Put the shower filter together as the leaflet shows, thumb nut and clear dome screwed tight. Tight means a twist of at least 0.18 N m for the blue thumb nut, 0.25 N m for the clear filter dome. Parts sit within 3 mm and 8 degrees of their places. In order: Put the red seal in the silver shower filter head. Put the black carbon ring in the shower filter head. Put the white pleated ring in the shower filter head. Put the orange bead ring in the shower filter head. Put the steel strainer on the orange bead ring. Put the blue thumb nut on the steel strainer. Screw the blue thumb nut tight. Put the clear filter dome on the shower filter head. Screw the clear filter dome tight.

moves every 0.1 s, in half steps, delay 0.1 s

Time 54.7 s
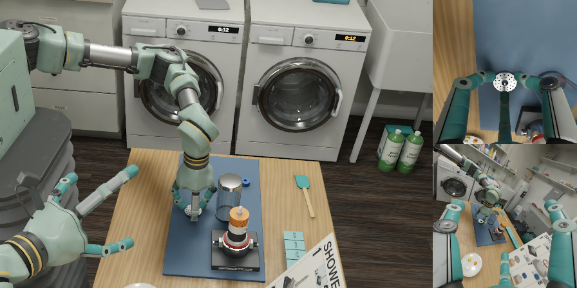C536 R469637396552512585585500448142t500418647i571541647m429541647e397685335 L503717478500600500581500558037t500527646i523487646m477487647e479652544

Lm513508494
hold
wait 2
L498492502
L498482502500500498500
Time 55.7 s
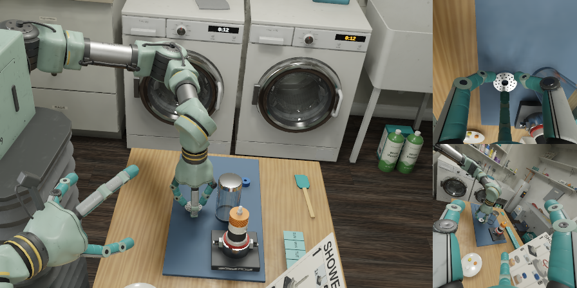C536 R469637396552512585585500448142t500418647i571541647m429541647e397685335 L503711478507600497581496558037t500527646i523487646m477487646e479648548

L511386481474500444500
L528390462477500447500
L546404441
L563414424495500488500
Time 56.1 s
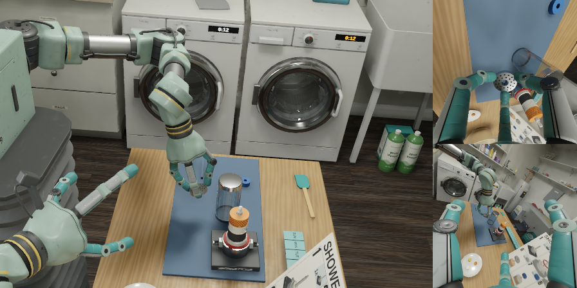C536 R468637397552512585585500448142t500418647i571541647m429541647e397685335 L506693474536592485578480560037t500527646i523487646m477487646e478642551

L571426417507500516500
L569434419514500533500
L561446426519500543500
L552462435519500543500
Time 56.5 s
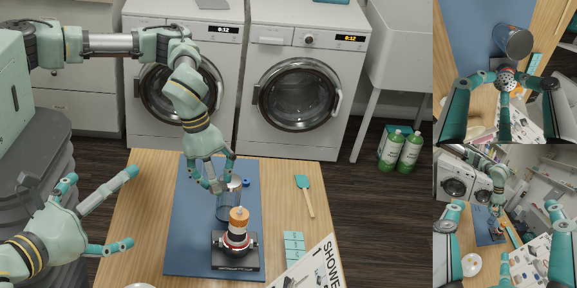C536 R469637396552512584585500448142t500418647i571541647m429541647e397685335 L518681460528595488579484559037t500527646i523487646m477487646e485632532

L546478441517500541500
L539488453514500533500
L530494466510500523500
L519498479507500514500
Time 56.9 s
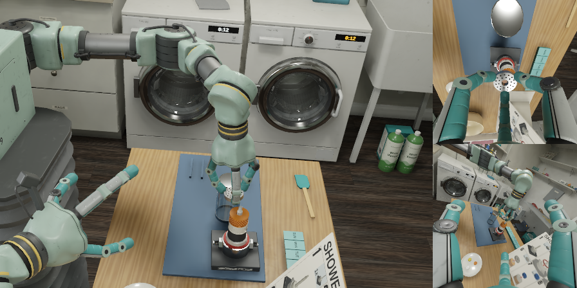C536 R469637396552512584585500448142t500418647i571541647m429541647e397685335 L526678451505600498581497558037t500527646i523487646m477487646e486625511

L509500489
L504498498502498504500
L500498500
Lm512509494
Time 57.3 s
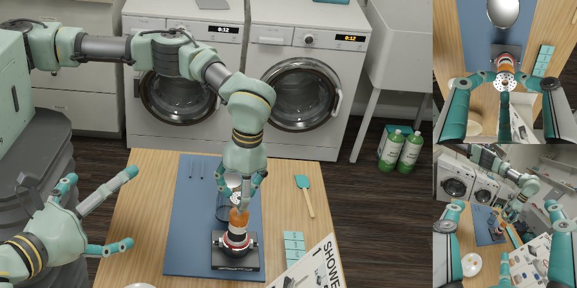C536 R469637396552512584585500448142t500418647i571541647m429541647e397685335 L528678448500600500581500558037t500527646i523487646m477487646e485624505

hold
L498498502
hold
hold
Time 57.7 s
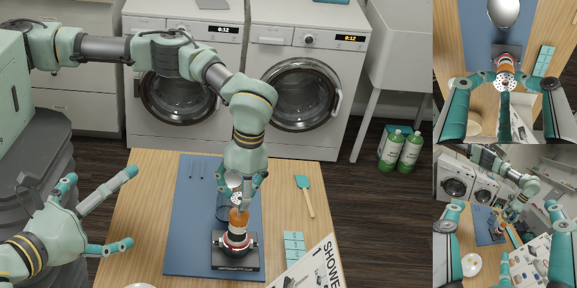C536 R469637396552512584585500448142t500418647i571541647m429541647e397685335 L528678448500600500581500559037t500527646i522487646m477487646e485624505

hold
L498500500
L500506498
L500516496
L500524496
L498530498
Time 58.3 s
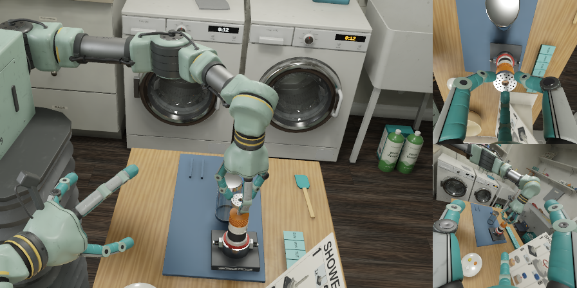C536 R469637396552512585585500448142t500418647i571541647m429541647e397685335 L528680447500600500581500559037t500527646i522487646m477487646e485625504

L498530500
L498524504
L498516504t500492497i491505496m510506496
Lt500497499i497502499m503502499
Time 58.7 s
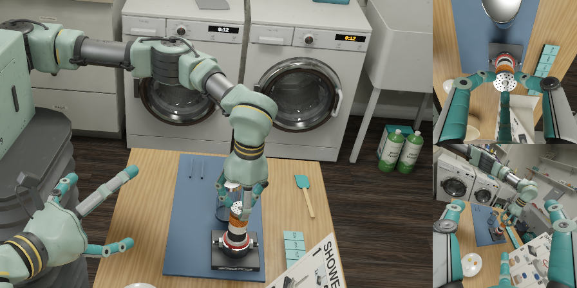C536 R469637396552512585585500448142t500418647i571541647m429541647e397685335 L528685447500600500581500559037t500527646i522487646m477487646e485628503

Lt500501500i501500500m499500500
Lt500502500i502499500m498499500
Lt500503500i503499500m497499500
Lt500504500i503498500m497498500
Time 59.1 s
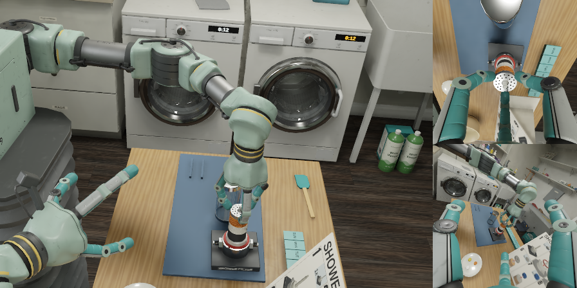C536 R469637396552512585585500448142t500418647i571541647m429541647e397685335 L528686447500600500581500559041t500529646i524486646m475486647e485629503

Lt500506500i506497500m494497500
L496498502t500505500i505497500m495497500
hold
hold
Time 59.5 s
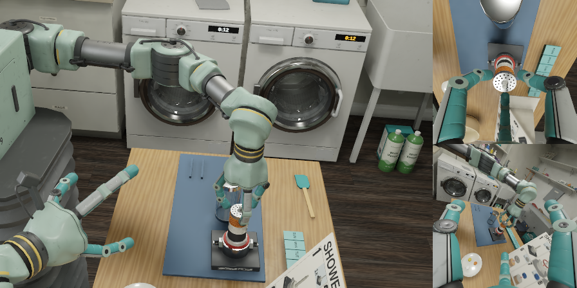C536 R469637396552512585585500448142t500418647i571541647m429541647e397685335 L529686447500600500581500559053t500535646i530483646m470483647e485629503

Lt500501500i501499500
Lm500499500
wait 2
L498488504
L496478504
L497462512498494496500
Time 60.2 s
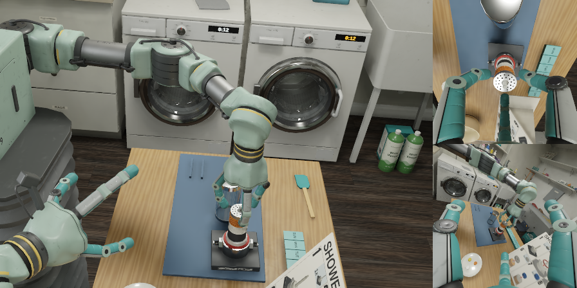C536 R469637396552512585585500448142t500418647i571541647m429541647e397685335 L529685447500600500581500559056t500536646i531482646m469482647e485628503

L498454526497488492500t500496500i497502500m504502500
L499454554497476484500i496502500m504503500
L499466584497468478500t500496500m504503500
L501486614494460474500t500496500i496502500m503502500
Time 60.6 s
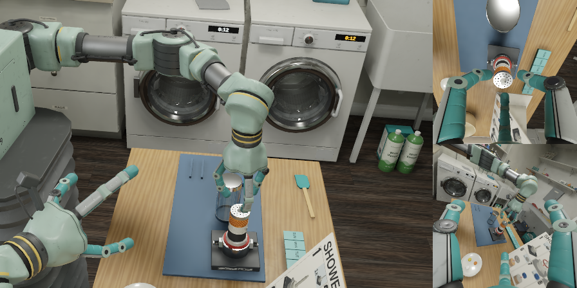C536 R469637396552512585585500448142t500418647i571541647m429541647e397685335 L529678454508600500574495567048t500532646i528484646m473484647e486625514

L503504634492456472500t500498500m503502499
L503516644488454473500t500494499i493504498m508504498
L503522646488454473500t500499500i499501500m502501500
L503534640486456473500t500495499i494503498m506503498
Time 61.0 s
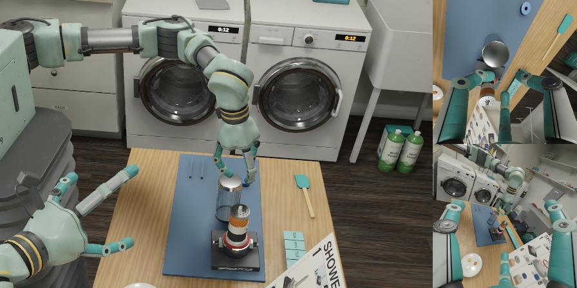C536 R469637397552512585585500448142t500418647i571541647m429541647e397685335 L530680476524597498553488584037t500527646i523487645m478487645e483629540

L503546634484456473500t500502501i502499501m497498501e452566629
L502568622482456473500e445584616
L503584612480458473500
L502590596482462473500t500501500i502499501
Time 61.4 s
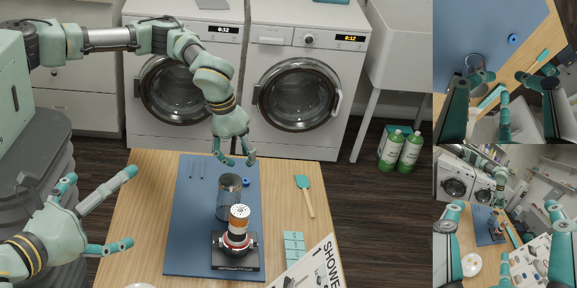C536 R469637397552512585585500448142t500418647i571541647m429541647e397685335 L531690497539592497529491595041t500529647i524486646m476486646e474642560

L501586580482466477500
L498564558487476483500
L498542538491484489500
L499522520495492492500
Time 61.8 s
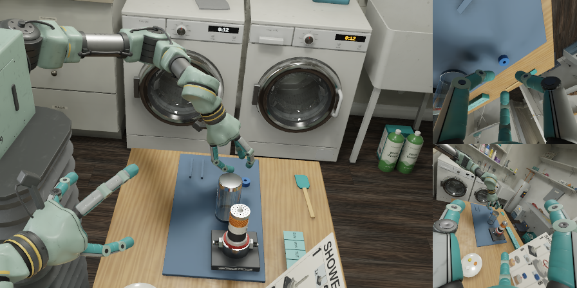C536 R469637397552512584585500448142t500418647i571541647m429541647e397685335 L532702508550587497512496599042t500529646i525486647m475486646e465653570

hold
hold
hold
hold
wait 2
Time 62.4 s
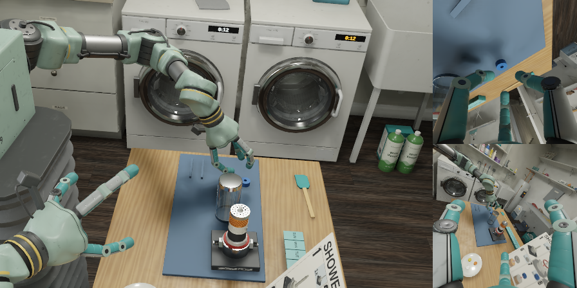C536 R469637397552512584585500448142t500418647i571541647m429541647e397685335 L532704509551586497511497599042t500529646i525486647m475486646e464654571

hold
L498498498
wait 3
L500502502500500506500
L504506502501500514500
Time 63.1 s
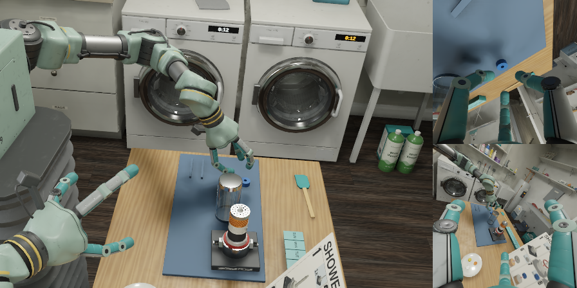C536 R469637397552512584585500448142t500418647i571541647m429541647e397685335 L532704509551586497511497599042t500529646i525486647m475486646e465654570

L510514501502498526500
L514520499502500536500
L516524499503500542500
L516526497501500544500
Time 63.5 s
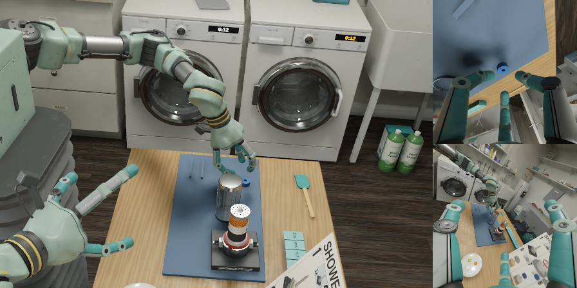C536 R469637397552512584585500448142t500418647i571541647m429541647e397685335 L533707509538593498511498599042t500529646i525486647m475486646e469652565

L516524497501500544500
L516526499503500544500
L514526499503500540500
L512528499502500534500
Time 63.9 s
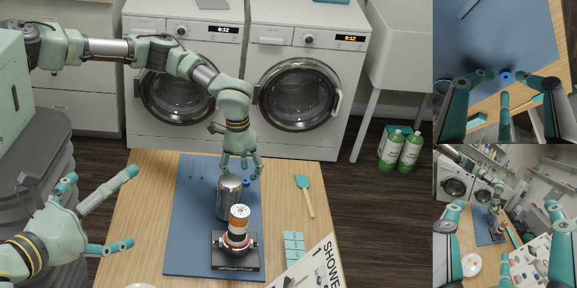C536 R469637397552512584585500448142t500418647i571541647m429541647e397685335 L536712509513599499511499599042t500529646i525486647m475485646e476650554

L508526499501500522500
L502522500
L498514500
L496506502
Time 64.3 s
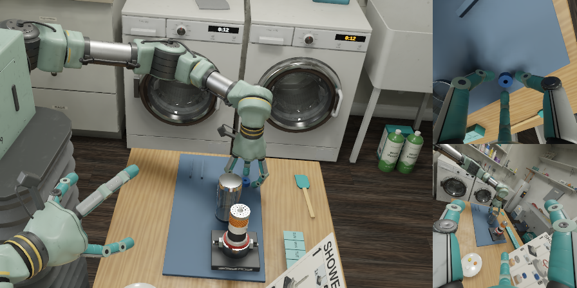C536 R469637396552512584585500448142t500418647i571541647m429541647e397685335 L537717508500600500511500599042t500529646i525486647m475485646e478651548

hold
Lt500496500i496502500m503502500
Lt500488500i490506500m510506500
Li489506500
